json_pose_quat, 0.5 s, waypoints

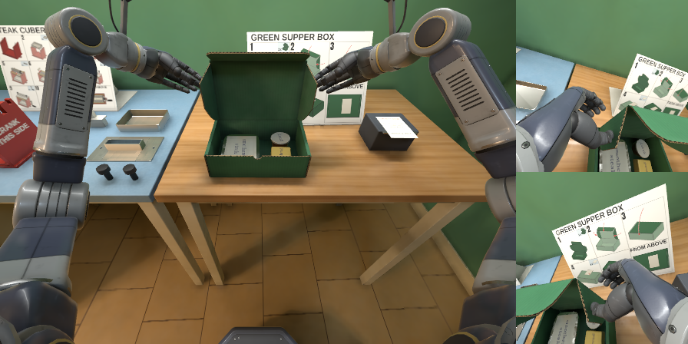R 654 -159 1064, 10 81 -58, 95 -25 -18, 42, tips 15 19 124, 21 75 125, 4 75 125, -13 76 122, -28 78 109. L 654 158 1065, 11 -81 -58, -95 -25 18, 42, tips 15 -19 125, 21 -75 125, 4 -75 125, -12 -76 122, -27 -78 110. Base. Head 0 45. Camera 115 0 1271, 70 0 -71, 0 -100 0
{"right": {"position": [0.654, -0.159, 1.064], "rotation": [0.341, -0.727, -0.510, -0.309], "gripper": 0.042, "thumb": [0.015, 0.019, 0.124], "index": [0.021, 0.075, 0.125], "middle": [0.004, 0.075, 0.125], "ring": [-0.013, 0.076, 0.122], "little": [-0.028, 0.078, 0.109]}, "left": {"position": [0.654, 0.158, 1.065], "rotation": [0.339, 0.727, -0.509, 0.311], "gripper": 0.042, "thumb": [0.015, -0.019, 0.125], "index": [0.021, -0.075, 0.125], "middle": [0.004, -0.075, 0.125], "ring": [-0.012, -0.076, 0.122], "little": [-0.027, -0.078, 0.110]}, "base": [0.000, 0.000, 0.000], "head": [-0.001, 0.785]}

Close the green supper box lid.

{"right": {"position": [0.667, -0.133, 1.062], "rotation": [0.384, -0.705, -0.527, -0.278], "gripper": 0.041, "thumb": [0.015, 0.018, 0.124], "middle": [0.004, 0.076, 0.125]}, "left": {"position": [0.667, 0.131, 1.063], "rotation": [0.382, 0.707, -0.526, 0.279], "thumb": [0.015, -0.019, 0.124], "index": [0.021, -0.076, 0.125], "little": [-0.028, -0.079, 0.110]}, "base": [0.000, -0.001, 0.000]}
